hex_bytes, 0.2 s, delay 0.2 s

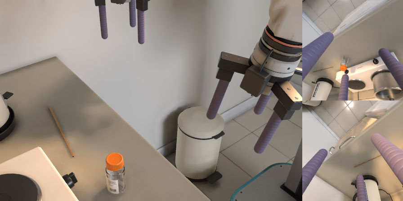R -63 409 822, 0 100 1, 71 0 -71, 97. L 168 408 465, -16 98 7, 29 11 -95, 100. Camera 665, 0 61 79, 100 -1 0

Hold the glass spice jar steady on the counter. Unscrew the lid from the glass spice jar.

60E97B88D8047FF73A44B70A7E597E8746D7A63398
